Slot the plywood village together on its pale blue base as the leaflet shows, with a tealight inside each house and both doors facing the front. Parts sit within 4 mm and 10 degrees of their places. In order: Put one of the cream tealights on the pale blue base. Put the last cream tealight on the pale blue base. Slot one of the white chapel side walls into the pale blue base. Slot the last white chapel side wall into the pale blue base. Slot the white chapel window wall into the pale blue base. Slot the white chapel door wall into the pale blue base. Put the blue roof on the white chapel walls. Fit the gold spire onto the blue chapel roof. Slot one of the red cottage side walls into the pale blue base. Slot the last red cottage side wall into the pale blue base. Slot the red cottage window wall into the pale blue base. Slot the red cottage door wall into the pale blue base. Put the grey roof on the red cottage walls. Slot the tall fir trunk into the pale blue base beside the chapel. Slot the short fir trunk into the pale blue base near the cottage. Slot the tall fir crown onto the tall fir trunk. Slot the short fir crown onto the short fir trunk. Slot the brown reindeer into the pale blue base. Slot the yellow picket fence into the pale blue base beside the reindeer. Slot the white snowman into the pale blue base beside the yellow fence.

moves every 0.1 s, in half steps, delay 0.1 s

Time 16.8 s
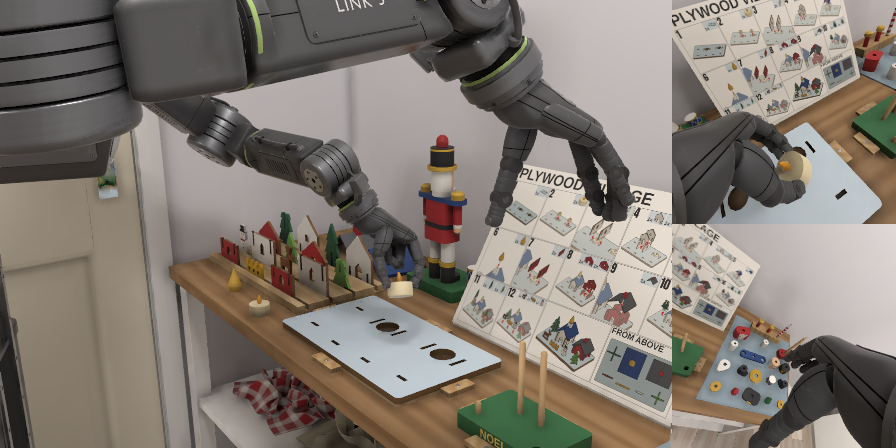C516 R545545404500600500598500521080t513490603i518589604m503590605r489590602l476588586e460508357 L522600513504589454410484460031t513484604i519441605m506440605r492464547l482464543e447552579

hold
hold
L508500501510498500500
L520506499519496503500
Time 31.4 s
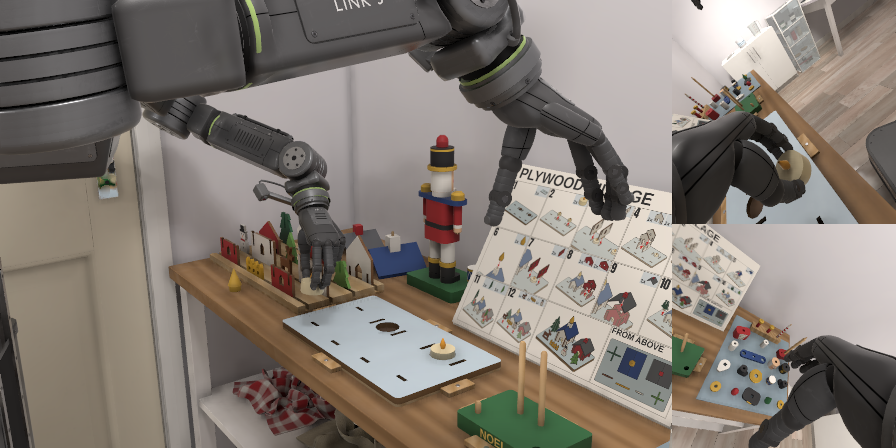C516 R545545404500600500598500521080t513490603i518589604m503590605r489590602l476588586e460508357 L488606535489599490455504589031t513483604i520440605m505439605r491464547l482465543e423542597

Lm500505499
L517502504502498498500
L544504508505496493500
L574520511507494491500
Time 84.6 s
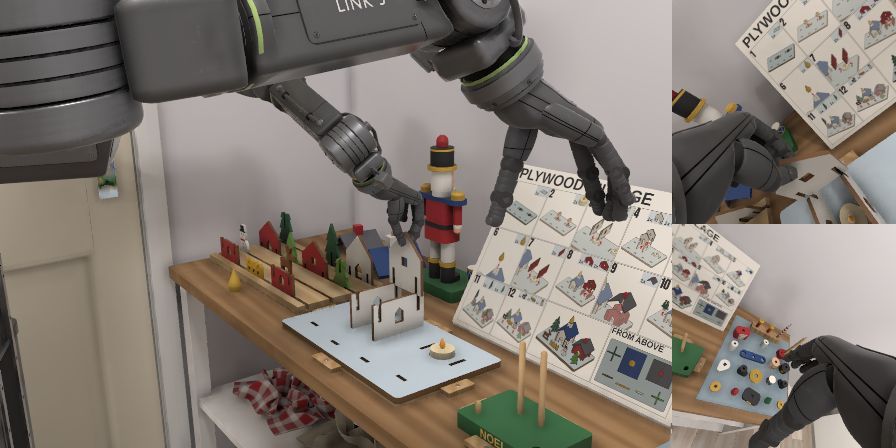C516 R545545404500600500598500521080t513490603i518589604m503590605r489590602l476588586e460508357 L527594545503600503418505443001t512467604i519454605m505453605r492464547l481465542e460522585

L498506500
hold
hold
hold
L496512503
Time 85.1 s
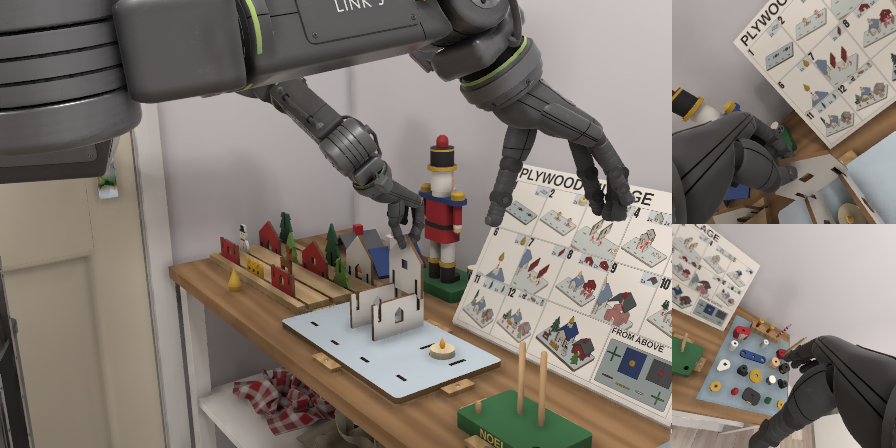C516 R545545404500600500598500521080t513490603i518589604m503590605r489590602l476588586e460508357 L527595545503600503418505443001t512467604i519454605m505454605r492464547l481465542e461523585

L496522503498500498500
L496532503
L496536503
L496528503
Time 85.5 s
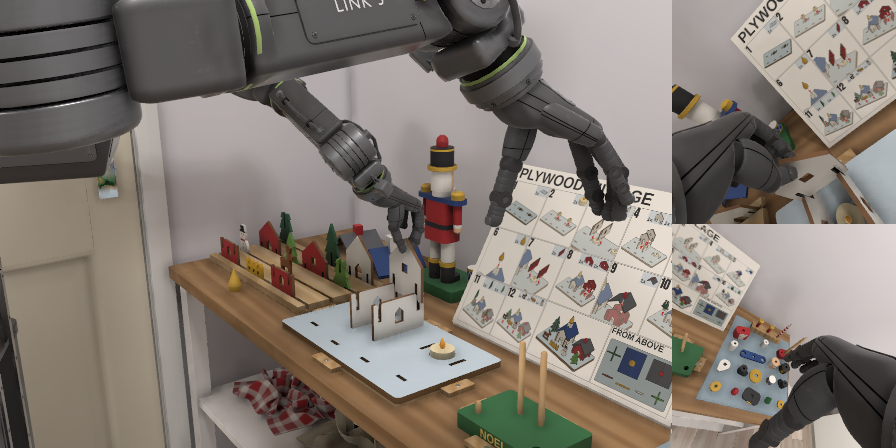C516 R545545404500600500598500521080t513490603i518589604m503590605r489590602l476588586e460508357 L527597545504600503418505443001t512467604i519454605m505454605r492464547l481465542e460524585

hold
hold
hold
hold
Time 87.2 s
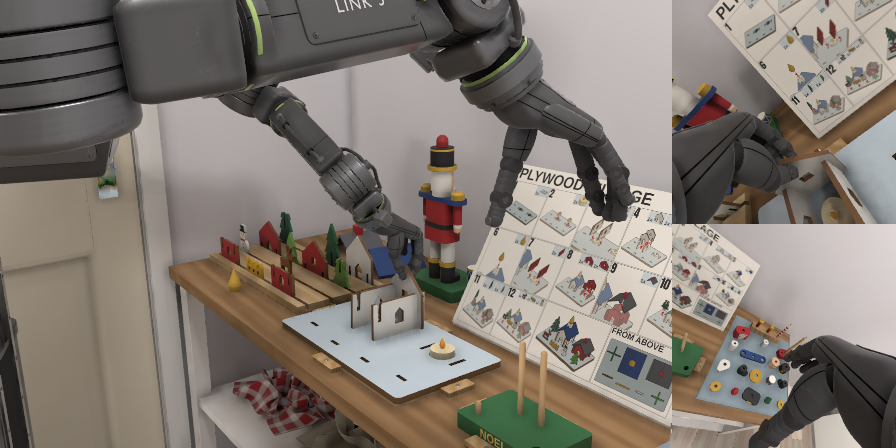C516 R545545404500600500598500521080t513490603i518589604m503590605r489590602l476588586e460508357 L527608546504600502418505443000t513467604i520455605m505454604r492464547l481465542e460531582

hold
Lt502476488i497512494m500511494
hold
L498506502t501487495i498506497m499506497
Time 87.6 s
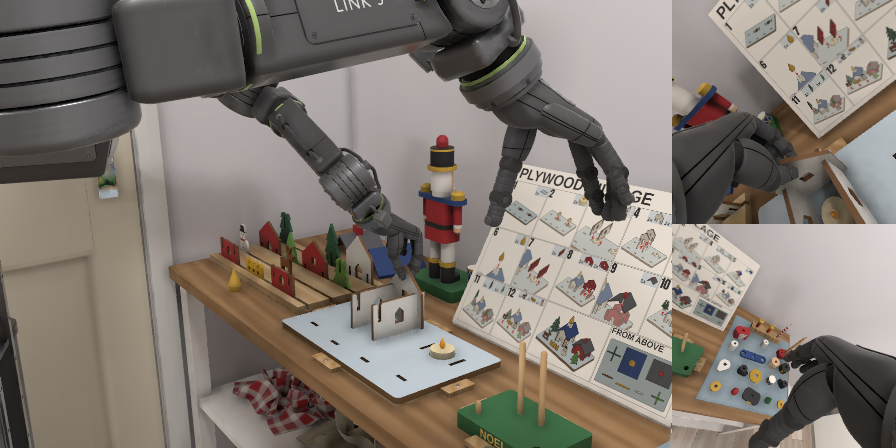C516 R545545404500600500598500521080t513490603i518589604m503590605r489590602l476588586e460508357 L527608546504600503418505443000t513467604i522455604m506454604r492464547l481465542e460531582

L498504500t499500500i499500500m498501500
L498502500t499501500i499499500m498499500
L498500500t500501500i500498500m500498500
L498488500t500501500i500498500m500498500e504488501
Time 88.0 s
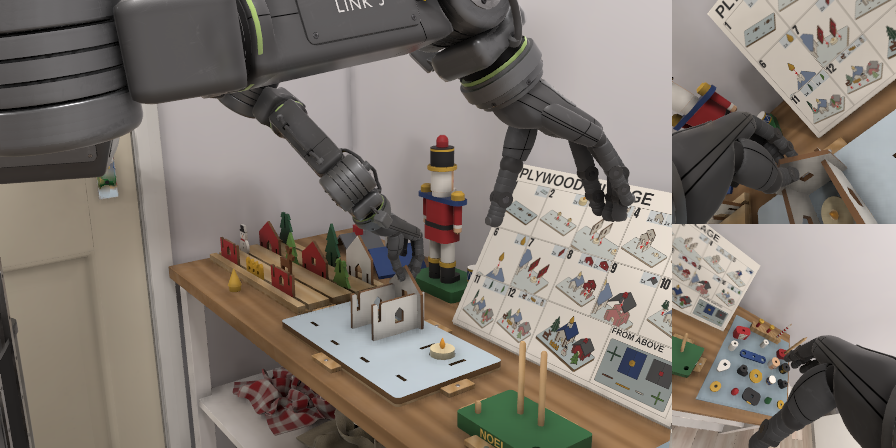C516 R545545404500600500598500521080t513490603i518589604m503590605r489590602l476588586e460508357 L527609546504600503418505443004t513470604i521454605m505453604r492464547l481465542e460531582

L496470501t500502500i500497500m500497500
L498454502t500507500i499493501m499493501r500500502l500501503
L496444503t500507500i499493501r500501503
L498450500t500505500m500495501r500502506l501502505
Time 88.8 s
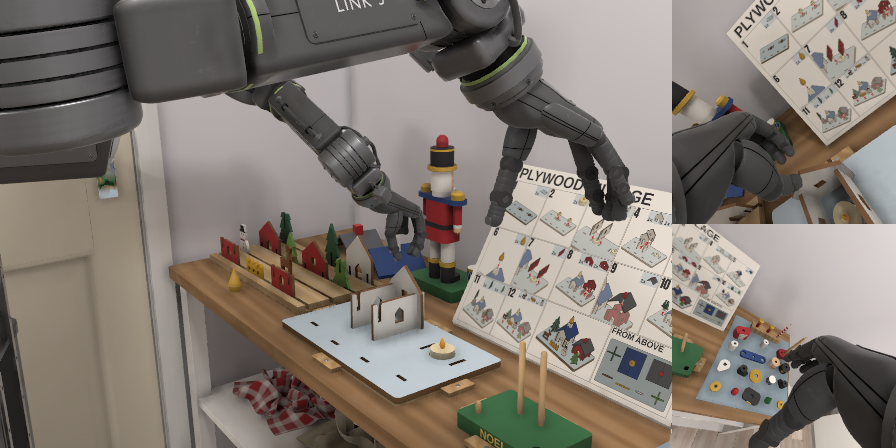C516 R545545404500600500598500521080t513490603i518589604m503590605r489590602l476588586e460508357 L527599546504600502418505443020t512477604i520445605m505445605r492466553l482467548e460525585

Lr500500502l500500501
L497498507l500500501
L488490528498500498500r500500502l500500501
L478484556493500495500l500500501e456480545
L469486590489502494500e431478563
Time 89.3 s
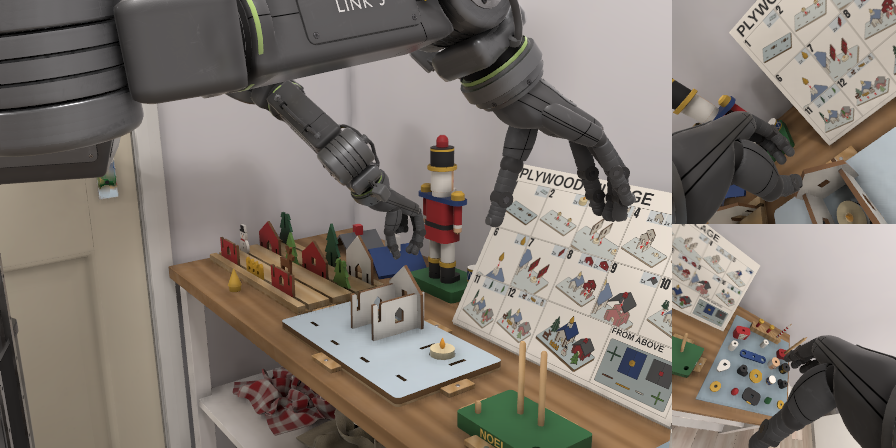C516 R545545404500600500598500521080t513490603i518589604m503590605r489590602l476588586e460508357 L526598549505600501418505443020t512477604i520444605m505445605r492466555l482467549e457524588

L461494613487502492500l501500501e414476570
L456502626486502490500e399478570
L455504628484502490500
L455506628484502490500
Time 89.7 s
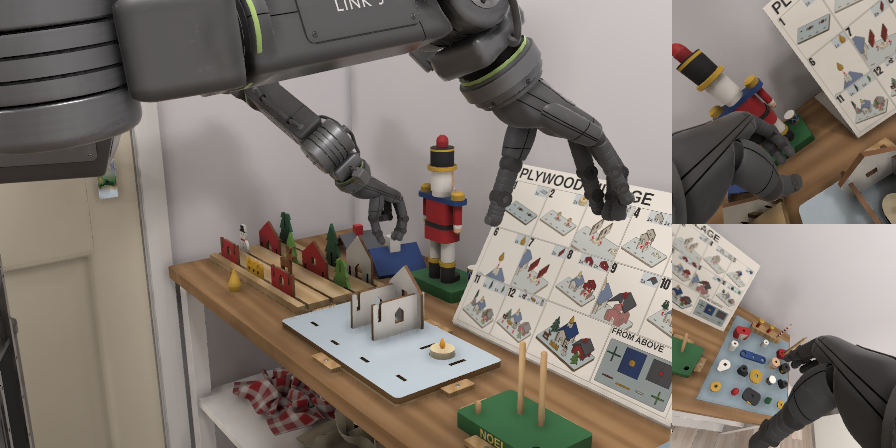C516 R545545404500600500598500521080t513490603i518589604m503590605r489590602l476588586e460508357 L520597566509599494417505444020t512477604i520444605m505445605r492466556l482467550e446521597

L455506628484502490500
L455506630486502490500
L454508626487502492500
L462518609489500492500
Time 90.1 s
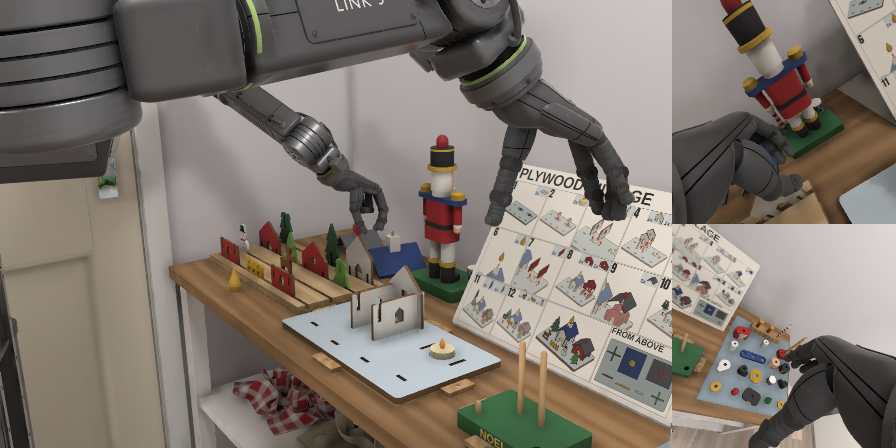C516 R545545404500600500598500521080t513490603i518589604m503590605r489590602l476588586e460508357 L513599587515598486417504445020t512477604i520444605m505445605r492466556l483467550e428518604

L470528583491500493500
L481524549
L489514524
hold
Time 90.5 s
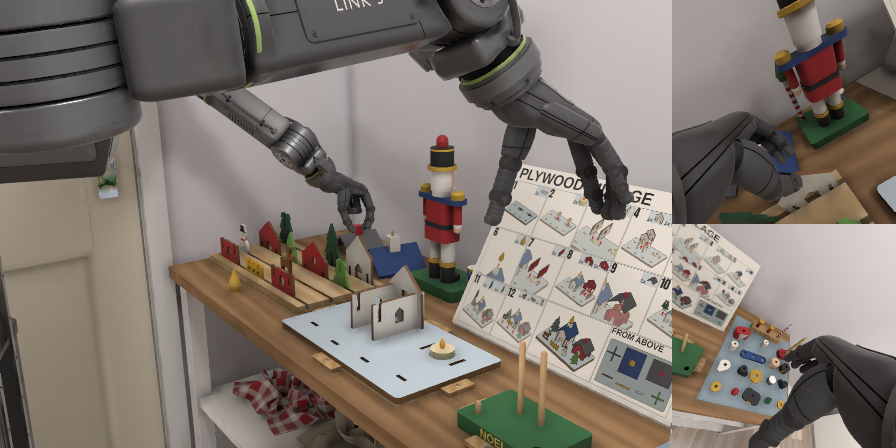C516 R545545405500600500598500521080t513490603i518589604m503590605r489590602l476588586e460508357 L508603600518596480417504445020t512477604i520444605m505445605r492466556l483467550e420518606

hold
hold
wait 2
Le508496499
L500500498
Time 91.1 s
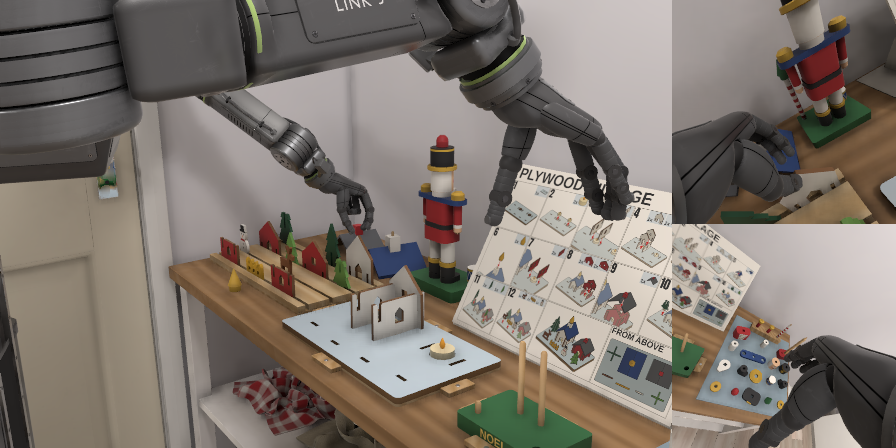C516 R545545405500600500598500521080t513490603i518589604m503590605r489590602l476588586e460508357 L508603600518596481417504444020t512477604i520444605m505445605r492466556l483467550e420518606

hold
hold
L498498498
hold
hold
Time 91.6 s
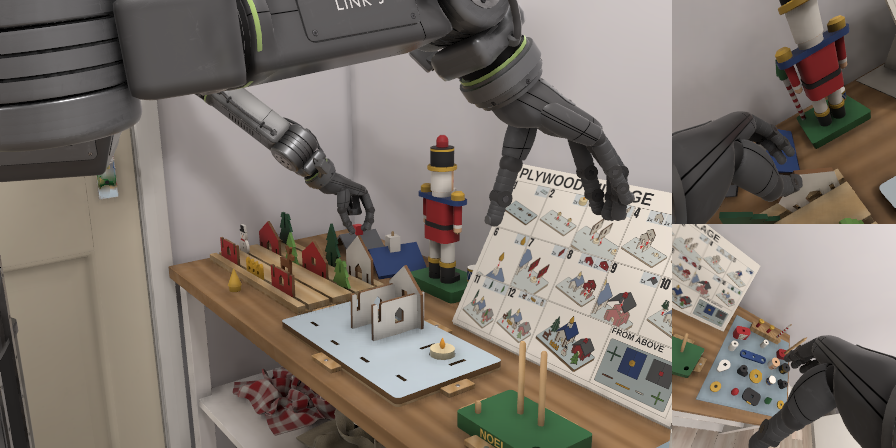C516 R545545405500600500598500521080t513490603i518589604m503590605r489590602l476588586e460508357 L508603600518596481417504444020t512477604i520444605m505445605r492466556l483467550e421518606

L498514500
L498530500498500500500
L498540500
L498540500
L498526498
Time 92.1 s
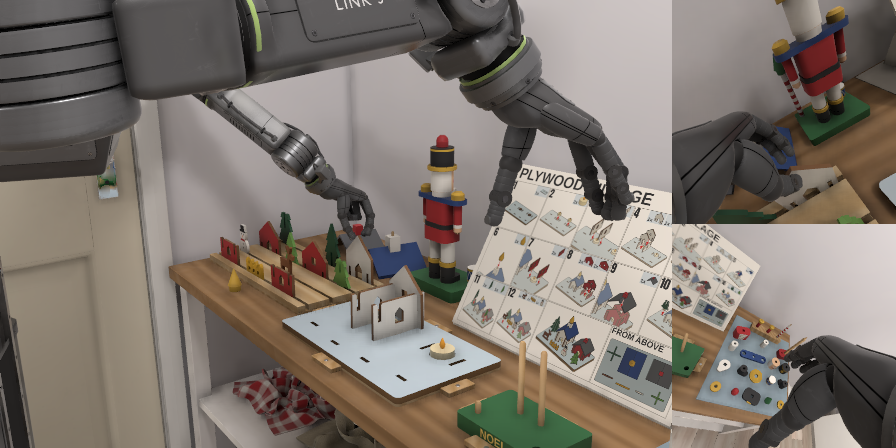C516 R545545404500600500598500521080t513490603i518589604m503590605r489590602l476588586e460508357 L508608600518596480417504445020t512477604i520444605m505445605r492466556l483467550e423521605

hold
L498504498
hold
hold
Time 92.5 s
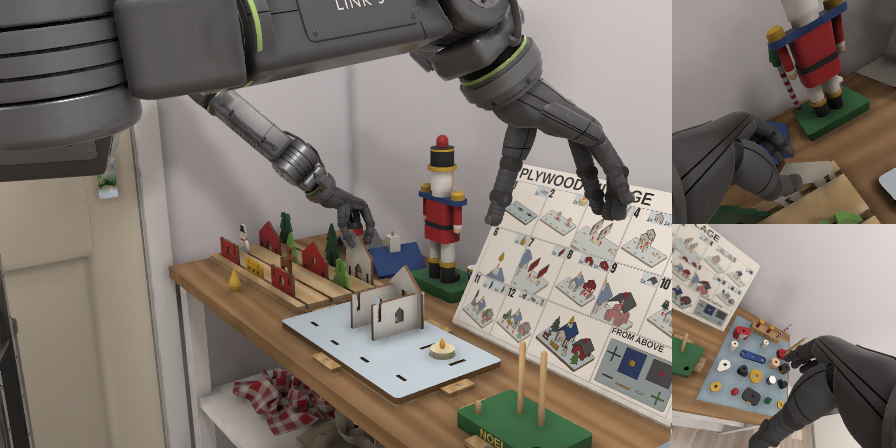C516 R545545405500600500598500521080t513490603i518589604m503590605r489590602l476588586e460508357 L508610600518596480417504444020t512477604i520444605m505445605r492466556l483467550e423522605

hold
Lt500495500i500505500m500505500
hold
Lt500495500i500505500m500506500
Lt500495500i500505500m500506500
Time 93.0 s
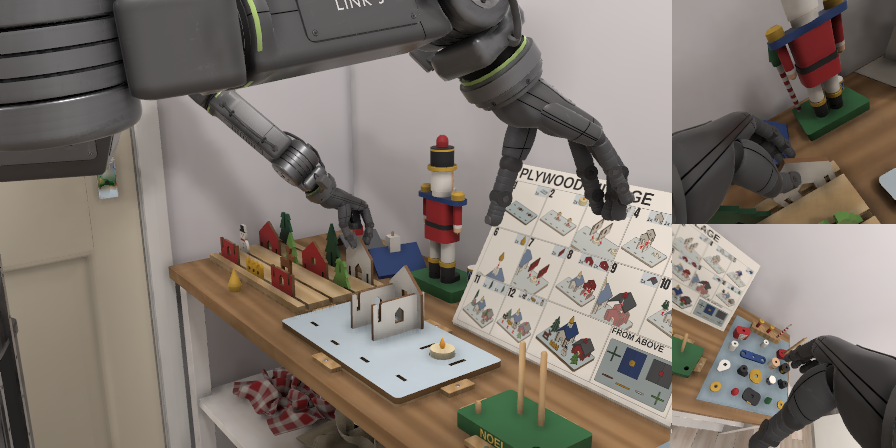C516 R545545405500600500598500521080t513490603i518589604m503590605r489590602l476588586e460508357 L508610600518596480417504444012t513473605i520448605m505449606r492466556l483467550e423522605

Lt500495500i500505500m500506500
Lt500495500i500505500m500506500
Li500506500m500503500
Lt500498499i500504500m500502499
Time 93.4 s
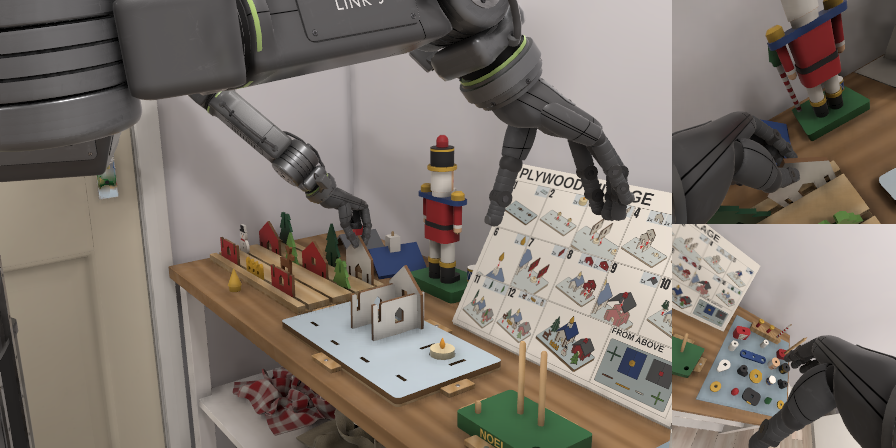C516 R545545404500600500598500521080t513490603i518589604m503590605r489590602l476588586e460508357 L508610600518596480417504444003t513470605i520453606m505454606r492466556l483467550e423522605

Lt501491497i499503498m500505497r500500499l500500499
Lt502484494i498505497m499508496r500500497l500500498
Lt502480492i498507496m499509495
L498498500l500500498
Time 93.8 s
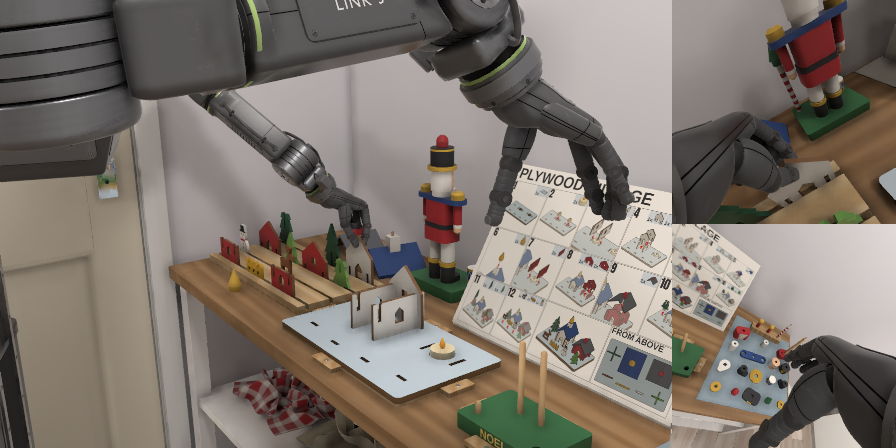C516 R545545405500600500598500521080t513490603i518589604m503590605r489590602l476588586e460508357 L508610600518596480417504444001t513469605i520455605m505455606r492466554l482467549e423522605

L498494500m499510495r500500498l501500498
L498486500i498508497r500500498
L498478500r500500498l500500498
L498470498
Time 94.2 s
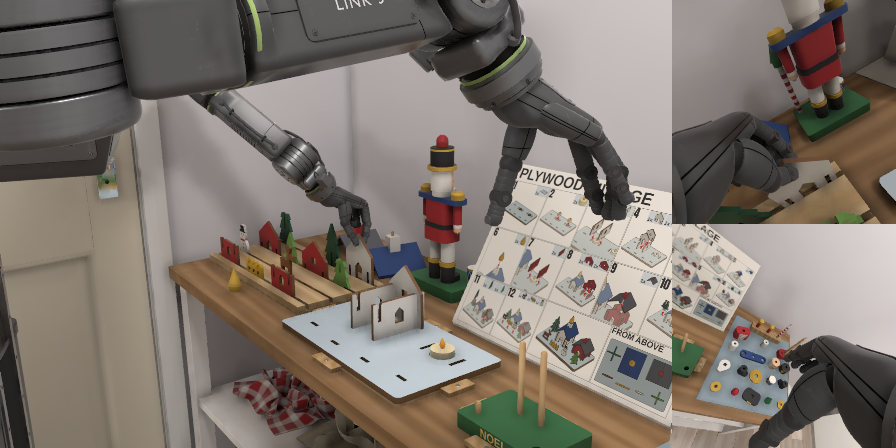C516 R545545405500600500598500521080t513490603i518589604m503590605r489590602l476588586e460508357 L508609600518596480417504444001t512468604i519455605m504455606r492466551l483467546e423521605

L498466498r500500498l500500498
L498460500
L498466500
L498476500r499499498l500499499
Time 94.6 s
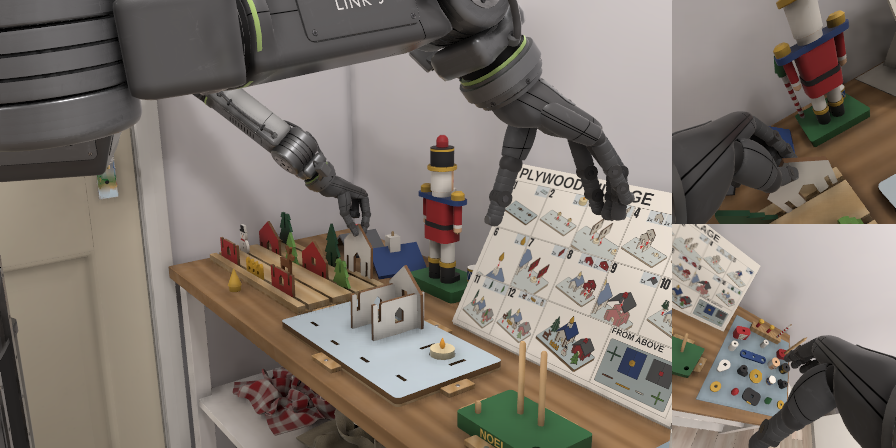C516 R545545404500600500598500521080t513490603i518589604m503590605r489590602l476588586e460508357 L508604600518596480417504444001t512468604i519455605m504455606r492466550l483467545e421519606

hold
hold
hold
hold
L499472480r500499499l500499499
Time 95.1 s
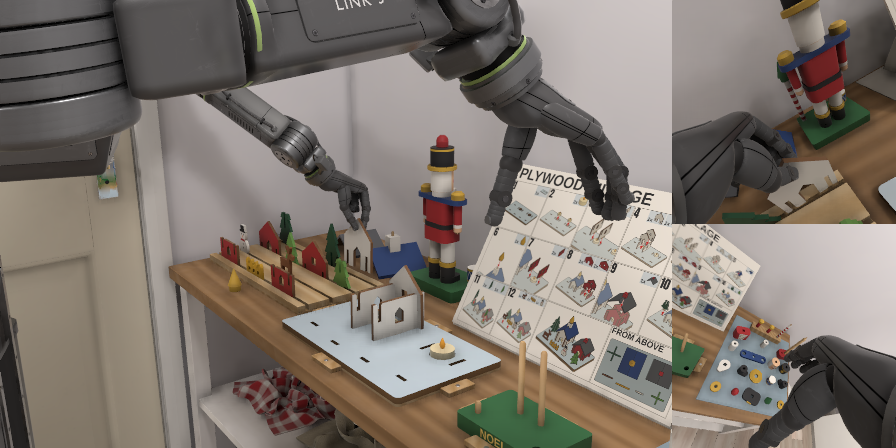C516 R545545405500600500598500521080t513490603i518589604m503590605r489590602l476588586e460508357 L508602600518596480417504444001t512468604i519455605m504455606r491465548l482466544e420517606

L499444456500502500500
L499428425
L499432403502502498500e504484501
L499452385502504498500e522494497
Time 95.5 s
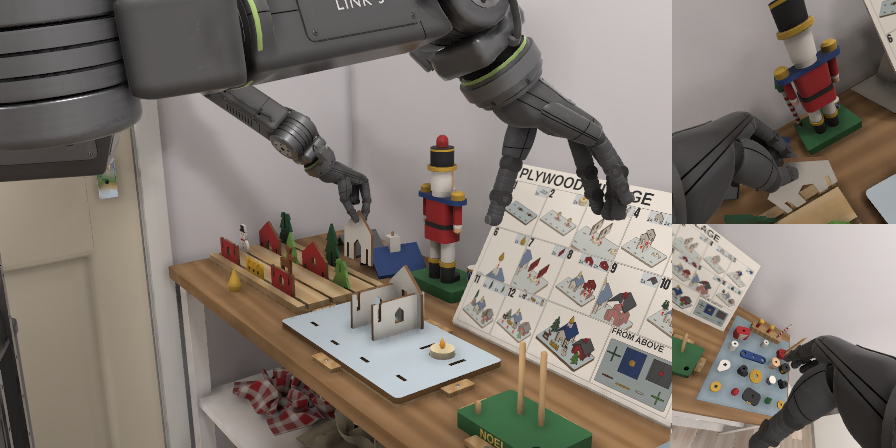C516 R545545405500600500598500521080t513490603i518589604m503590605r489590602l476588586e460508357 L509593592518596480417504445001t512468604i519455605m504455606r491464547l482465543e418514607

L499470375502504498500e539504492
L500484368e551514488
L500490366500504498500e562520482
L500492366500504498500e569524477
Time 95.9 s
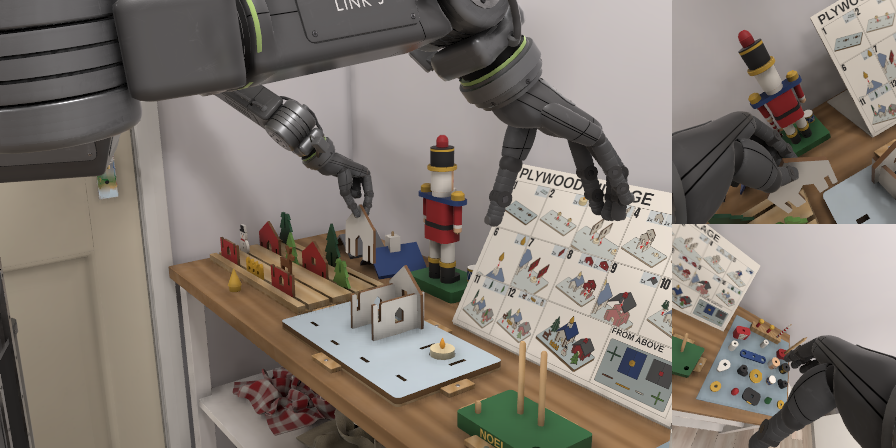C516 R545545404500600500598500521080t513490603i518589604m503590605r489590602l476588586e460508357 L509589574518596481416505446001t512468604i519454605m504455606r491464547l482465543e423515606

L498492367502504498500e578526470
L500492366502504498500e583532463
L499496371e586532457
L499510389500504498500e578534454
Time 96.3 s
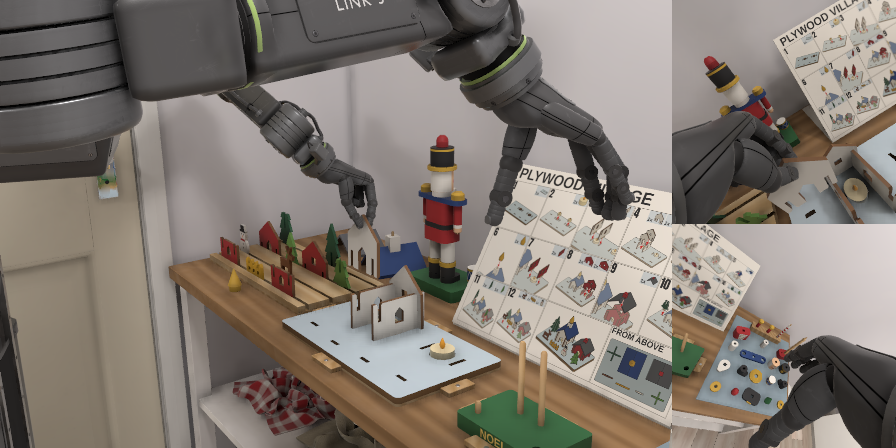C516 R545545404500600500598500521080t513490603i518589604m503590605r489590602l476588586e460508357 L510587549519596482415507448001t512468604i519454605m504455606r491464547l482465543e439521600

L499522415
L498522448
Lt501482493m500509495
hold
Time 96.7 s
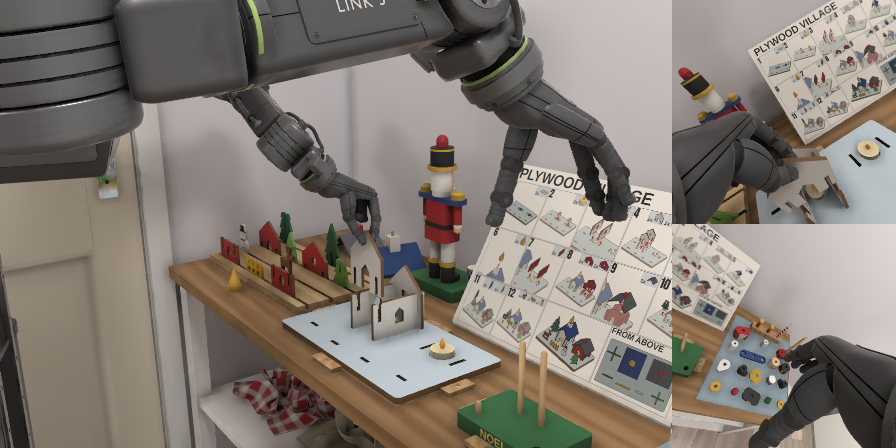C516 R545545404500600500598500521080t513490603i518589604m503590605r489590602l476588586e460508357 L510590536519596481414507449001t512468604i519454605m504455606r491464547l482465543e446525595

hold
hold
hold
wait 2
L496500503
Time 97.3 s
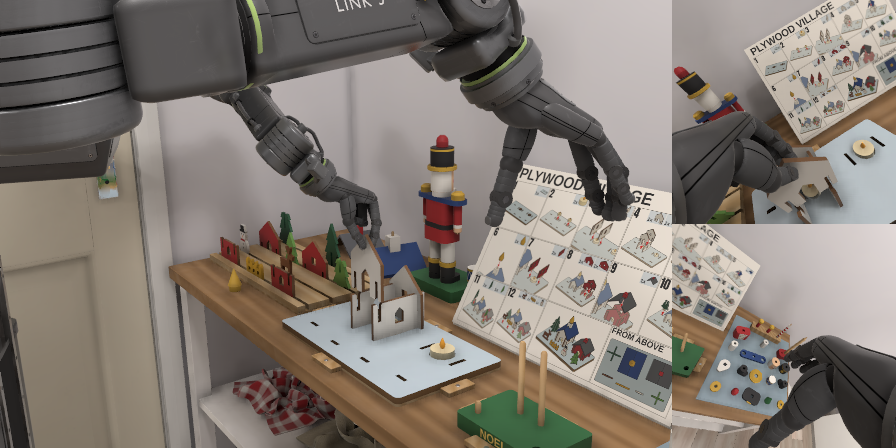C516 R545545404500600500598500521080t513490603i518589604m503590605r489590602l476588586e460508357 L510591535519596481414507449001t512468604i519455605m505455606r491464547l482465543e447525595

hold
hold
L498498502
L498498502
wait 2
L498504500500498498500
L498510498
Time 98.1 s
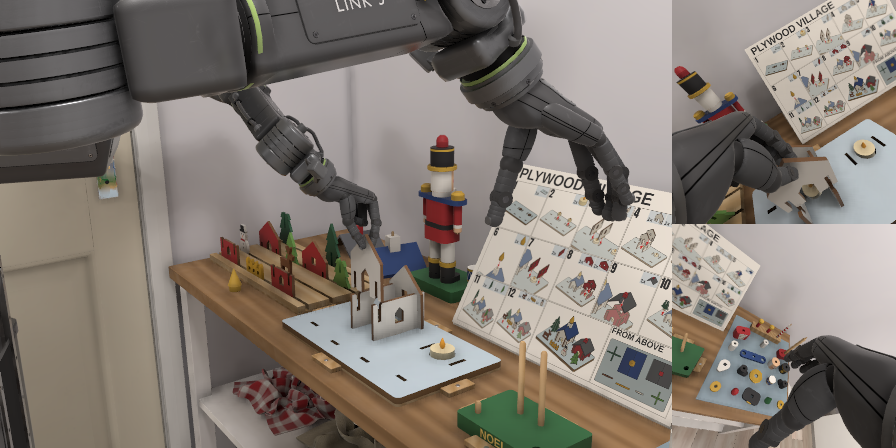C516 R545545404500600500598500521080t513490603i518589604m503590605r489590602l476588586e460508357 L510591535519596481414507449001t512468604i519455605m505455606r491464547l482465543e447525595

L498516498
L498516498500498500500
L498514500
L498512500
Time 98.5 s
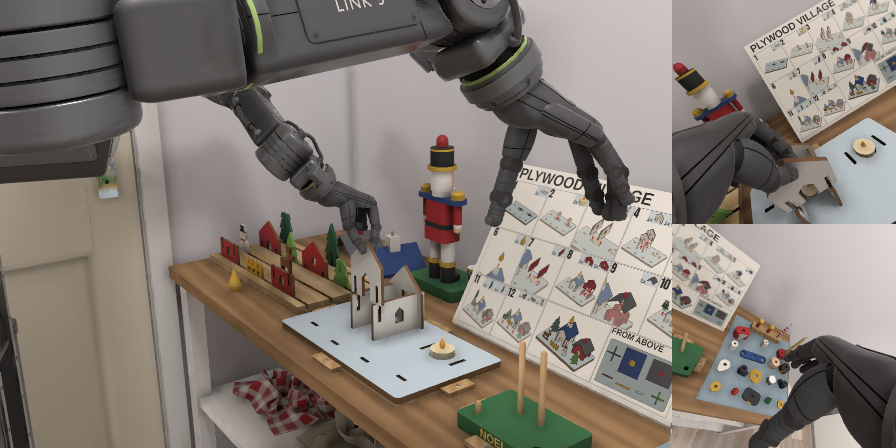C516 R545545404500600500598500521080t513490603i518589604m503590605r489590602l476588586e460508357 L510593535520596481415508449001t512468604i519455605m505455606r491464547l482465543e447527594

L498510500
hold
hold
hold
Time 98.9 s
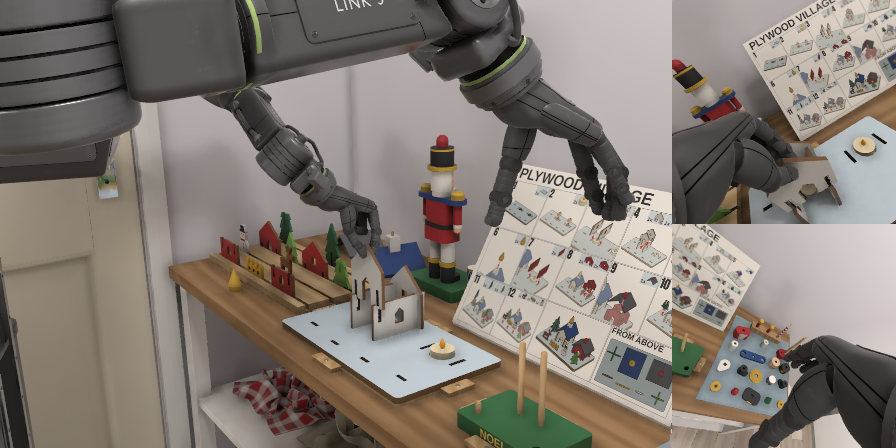C516 R545545404500600500598500521080t513490603i518589604m503590605r489590602l476588586e460508357 L510594535520596481415508448001t512468604i519455605m505455606r491464547l482465543e447528594

hold
L498510500
L498520500
L498530500
L498534500
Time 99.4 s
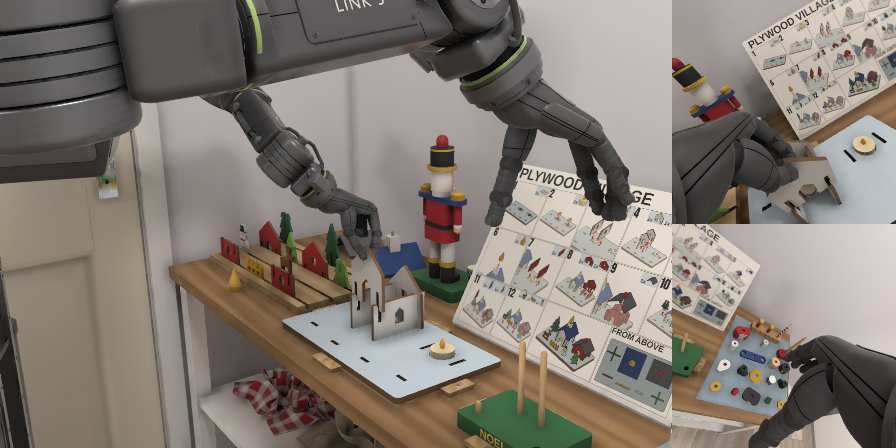C516 R545545404500600500598500521080t513490603i518589604m503590605r489590602l476588586e460508357 L510596535520596481415508448001t512468604i519455605m505455606r491464547l482465543e447528593

L496526501
L496516501
hold
hold
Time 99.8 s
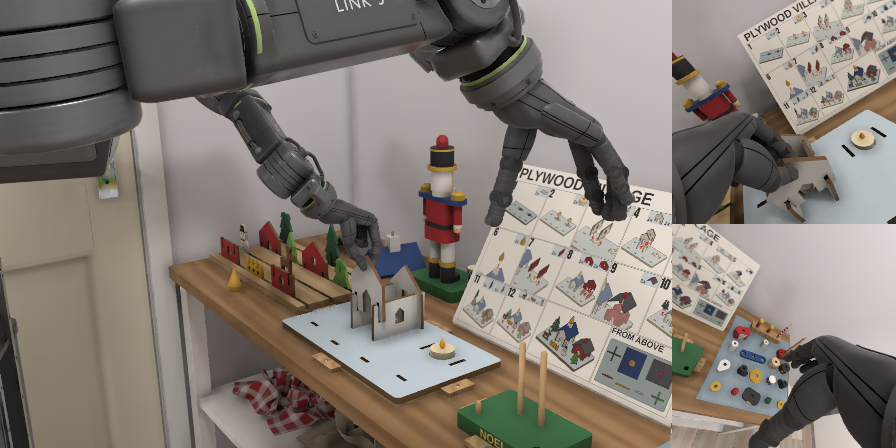C516 R545545404500600500598500521080t513490603i518589604m503590605r489590602l476588586e460508357 L510600535520596481415508448001t512468604i519455605m505455605r491464547l482465543e447531592

hold
Lt501480491i498511495m500510494
Lt502476489i498513494m499512494
L498506502t502475488m499512493e506496497
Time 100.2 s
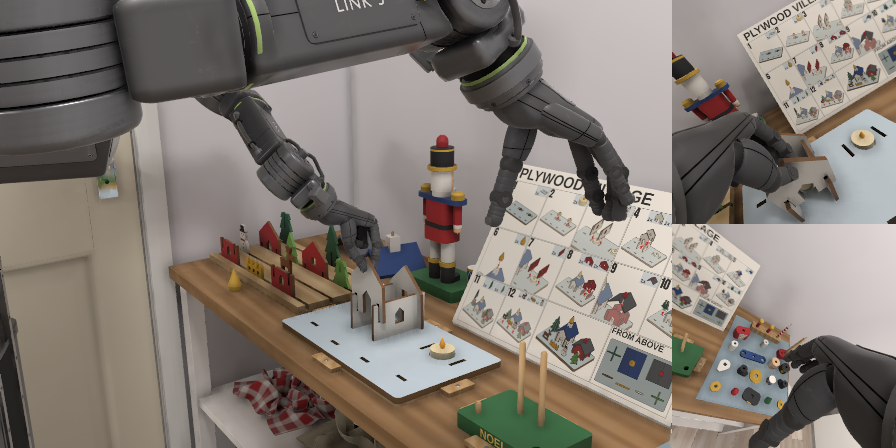C516 R545545404500600500598500521080t513490603i518589604m503590605r489590602l476588586e460508357 L510600535520596481415508448000t513468604i520455605m507456605r491464547l482465543e447531592

L498512502m497512494
L498522502t501474488
L498530502
L496538503m502513493
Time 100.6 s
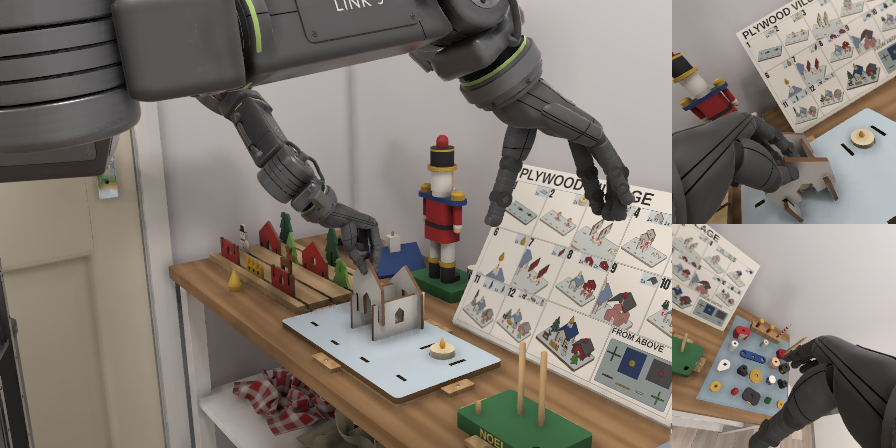C516 R545545404500600500598500521080t513490603i518589604m503590605r489590602l476588586e460508357 L510601535521596481415508448000t513468604i523456605m502456605r491464547l482465543e448531592

L497544505
L499538504
L497532505
L496522503i494512494m502514492
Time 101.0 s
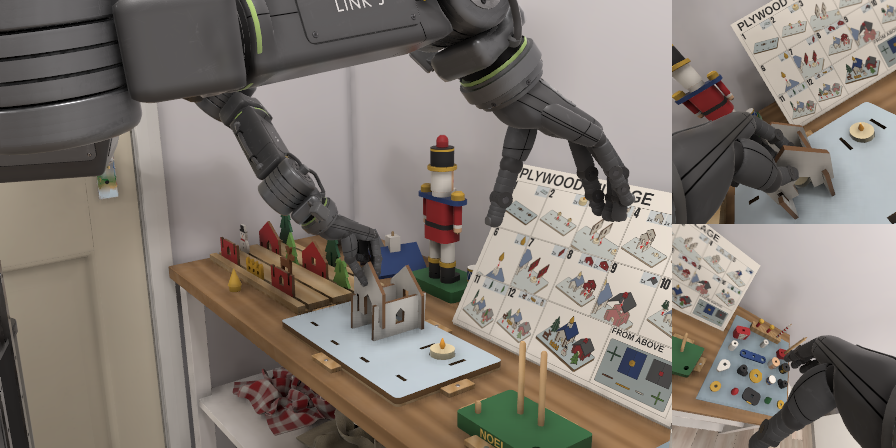C516 R545545404500600500598500521080t513490603i518589604m503590605r489590602l476588586e460508358 L510607535520596481415508448000t512468604i523456605m502456605r491464547l482465543e448533591

Lt504474487i494510495m502513492
hold
hold
hold
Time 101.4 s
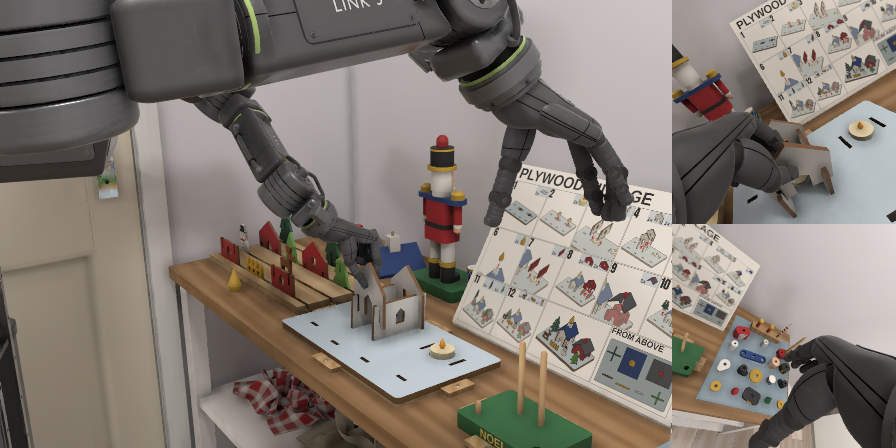C516 R545545404500600500598500521080t513490603i518589604m503590605r489590602l476588586e460508358 L510607534521596481415508448000t513468604i519455605m504455605r491464547l482465543e448534590

Lt502475488i498512494m500514493
Lt501487495i500506497m500507497
Lt500501500i501500500m499500500
Li501499500m499499500
L498508502t500501500i499498501m500499500
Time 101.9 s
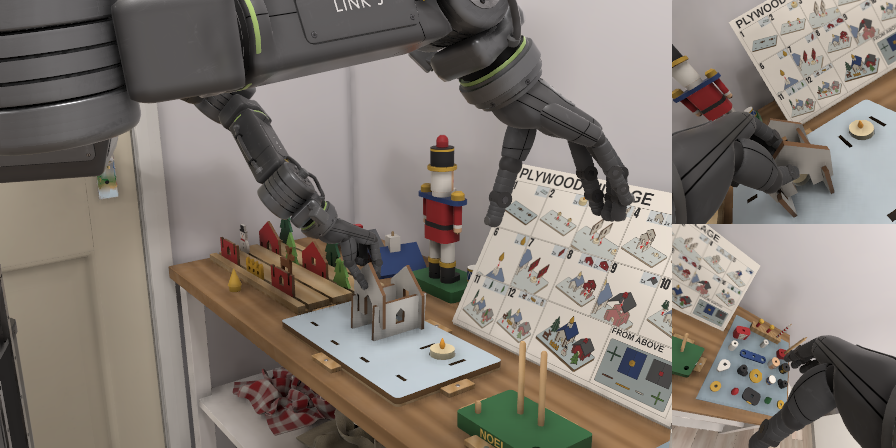C516 R545545404500600500598500521080t513490603i518589604m503590605r489590602l476588586e460508358 L510608535520596481415508448001t514469604i519455605m504454605r491464547l482465543e448534590

L498502500500500500500t500501500i500498500m500498500
Lt500502500i499497500m499497500
Lt499505500i500494500m500493500r500500501l500500502
Li501494500m501494500r500502505l500501503
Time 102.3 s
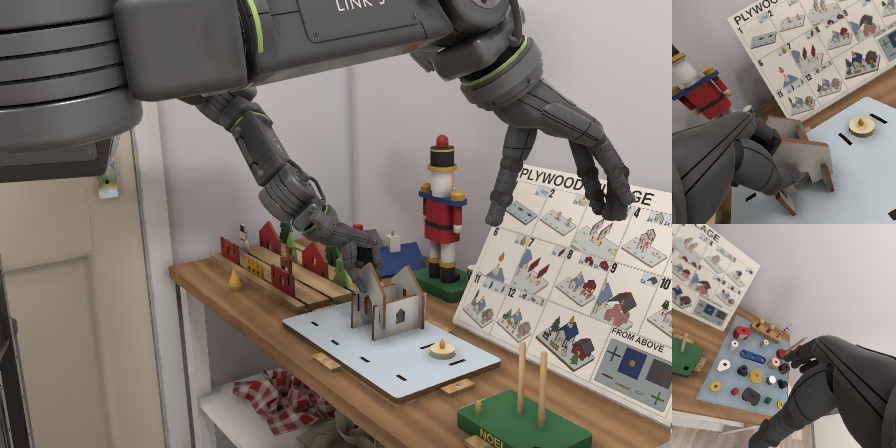C516 R545545404500600500598500521080t513490603i518589604m503590605r489590602l476588586e460508357 L510609535520596481415508448007t514471604i518452605m503451605r491464547l482465543e448535590

Ll500502505
Lr500501503
L498492500502500500500m501499500r500500502l500500503
L499482496507500503500r500500502l501500501
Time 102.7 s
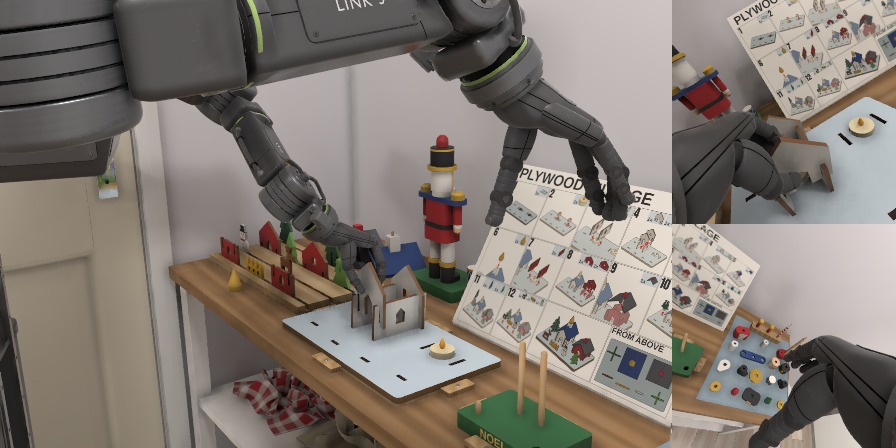C516 R545545404500600500598500521080t513490603i518589604m503590605r489590602l476588586e460508357 L510609535520596481415508448016t513475604i520446605m505446605r492466552l482467548e448535590

L501474492511500504500l501500501
L502468490513502504500r500500502l500500501e527482490
L502468490515502504500r500500502l500500501
L501468492513502504500l500500501
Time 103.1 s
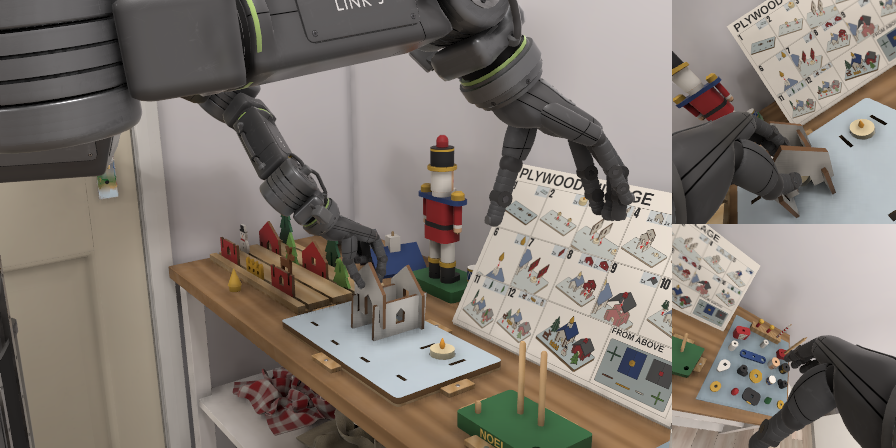C516 R545545404500600500598500521080t513490603i518589604m503590605r489590602l476588586e460508357 L511605534518598487414509449017t513475604i520446605m505446605r492466554l482467549e451533589

L499474494511500504500
L500484498507500503500
hold
L498498500
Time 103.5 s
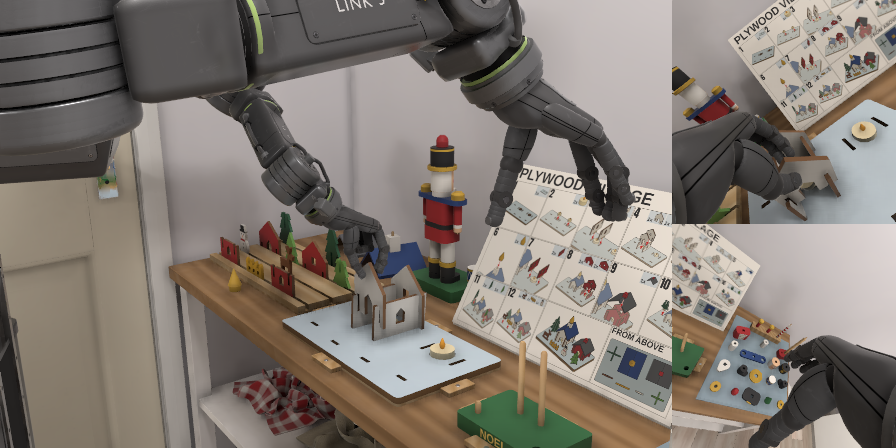C516 R545545404500600500598500521080t513490603i518589604m503590605r489590602l476588586e460508357 L511602533516598492414510450017t513475604i520446605m505446605r492466555l482467550e453531588

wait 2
Lt500496500i500504500m500505500
hold
Lt500496500i500504500m500505500
Lt500496500i500504500m500505500
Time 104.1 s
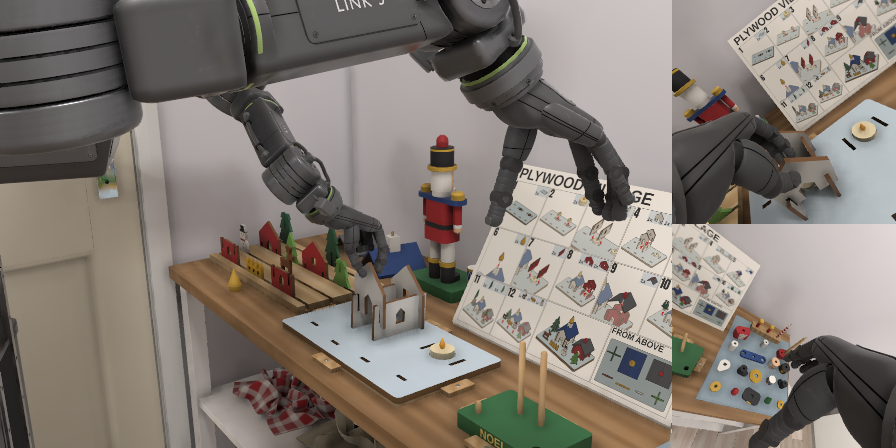C516 R545545404500600500598500521080t513490603i518589604m503590605r489590602l476588586e460508357 L511601533515599493414510450011t513473604i520449605m505449605r492466555l482467550e454531588

Lt500496500i500504500m500505500
Lt500496500i500504500m500505500
Lt500501500i500505500
Lt500501500i500505500m500500499
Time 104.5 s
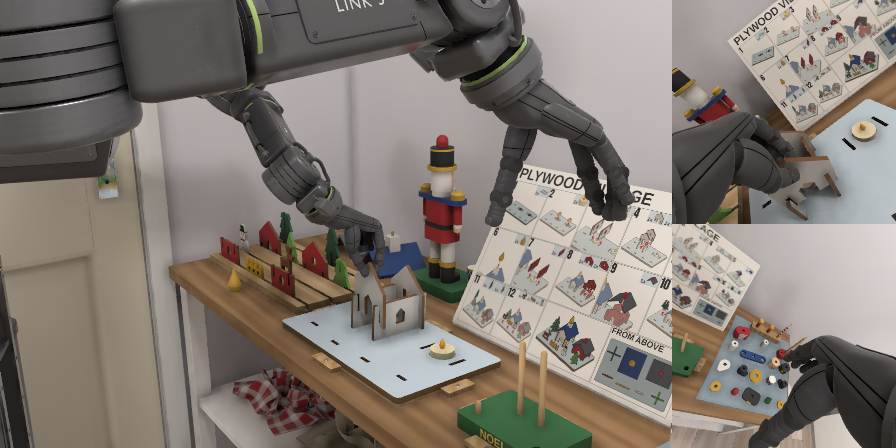C516 R545545404500600500598500521080t513490603i518589604m503590605r489590602l476588586e460508357 L511601533515599493414510450004t513470605i520453605m505454606r492466555l482467550e454531588

Lt500492498i499502499m500504498
Lt502479492i498506497m499508496r500500498l500500498
Lt504469485i497510494m499514493l501500498
Lt504470484i497513493m498515491r500500497
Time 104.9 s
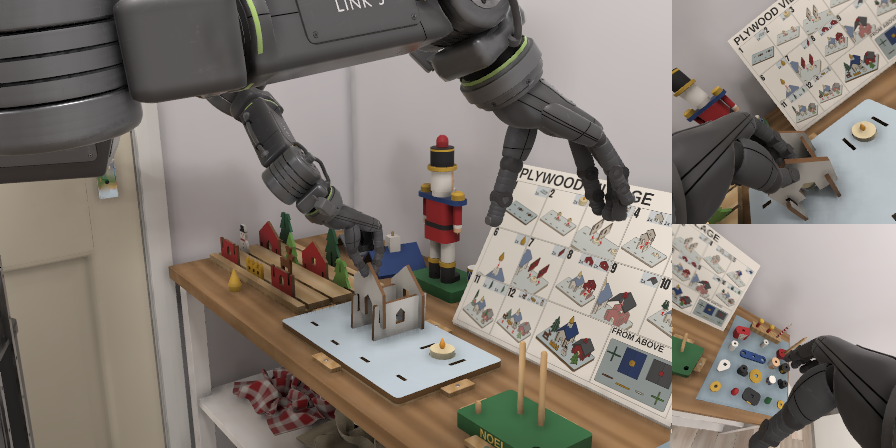C516 R545545404500600500598500521080t513490603i518589604m503590605r489590602l476588586e460508357 L511601533515599493414510450001t513468604i519455605m505455605r492466555l482467549e454531588

L498498502498500498500t504471485i497514493m499516491l501499498
L497498507492498499500r500500498
L495496509488496498500i500515493r500500498l500500498
L494496511484494498500r500500498l500500498
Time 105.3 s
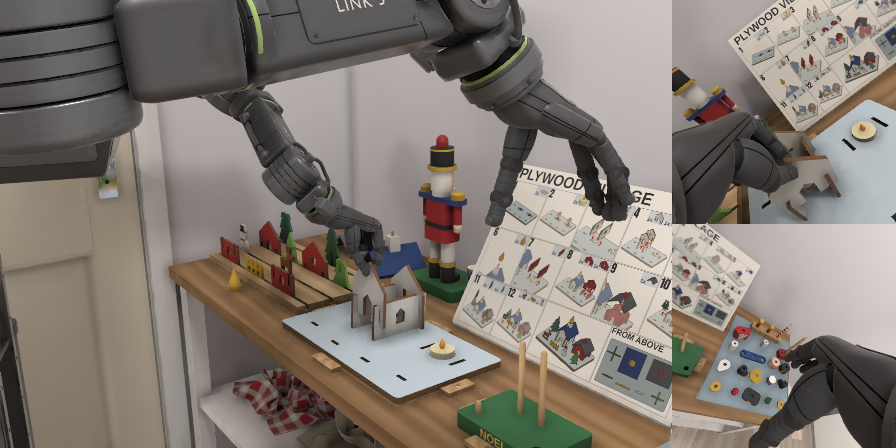C516 R545545404500600500598500521080t513490603i518589604m503590605r489590602l476588586e460508357 L511601533516598491414509450000t513468604i515455604m505455605r492466552l482466547e453531588

L494498513484494498500
L496498511484496498500r500500498l500500498
L495498509
L497498507494498499500
